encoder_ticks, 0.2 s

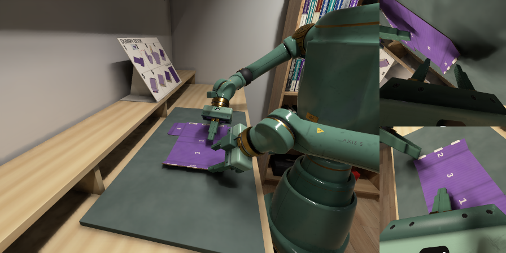R joints 59 21 -66 86 -139 54 -16, 576 27 52, 40 62 -67, 84 -54 0, 0. L joints 52 42 -51 89 89 -57 33, 604 172 69, 46 -58 -67, 32 82 -48, 60. Torso joints 312. Base. Camera 737 590 384, -13 -89 -44, -99 15 -1
2721,2288,1294,3025,467,2658,1864,0,2643,2526,1471,3063,3062,1405,2423,60,312,0,0,2048

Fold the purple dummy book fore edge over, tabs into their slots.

2729,2357,1323,2995,620,2629,1723,0,2629,2524,1486,3028,3121,1417,2365,60,312,0,0,2048
